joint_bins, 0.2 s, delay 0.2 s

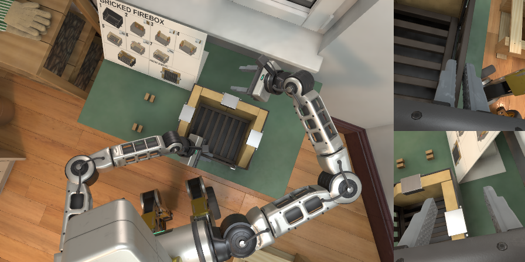R joints 96 84 -88 95 -60 65 -44, 479 -370 325, 44 53 -72, 77 -64 0, 60. L joints 74 -6 -104 81 -72 46 -53, 267 -214 108, -39 -52 -76, -80 60 0, 10. Torso joints 395. Base. Camera 273 -179 1184, 10 -2 -100, -28 -96 -1

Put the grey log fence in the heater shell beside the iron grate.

128 128 128 128 128 128 128 138 130 129 129 130 128 129 130 51 128 128 128 128
